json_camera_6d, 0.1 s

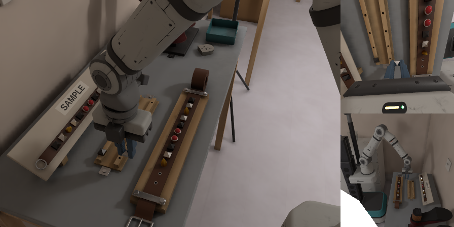R -99 84 670, -2 72 70, 94 24 -23, 15. Camera 586, 1 -72 -70
{"arm": {"position": [-0.099, 0.084, 0.670], "rotation": [0.332, -0.654, 0.680, 0.943, 0.244, -0.226], "gripper": 0.015}}

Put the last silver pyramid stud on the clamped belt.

{"arm": {"position": [-0.054, 0.095, 0.652], "rotation": [0.332, -0.654, 0.680, 0.943, 0.243, -0.227], "gripper": 0.000}}
